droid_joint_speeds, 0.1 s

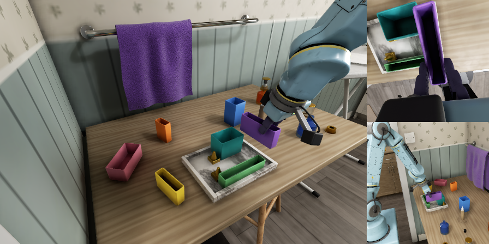R joints -41 21 -16 135 -30 9 52, 432 158 127, 34 0 -94, -1 -100 0, 25. Torso joints 466. Base. Camera 193 512 385, 76 -39 -52, -48 -88 -4

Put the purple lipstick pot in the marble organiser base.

[-0.05, 0.06, -0.07, 0.03, 0.01, -0.11, 0.05, 0.78, 0.000, 0.000, 0.000, 0.00]
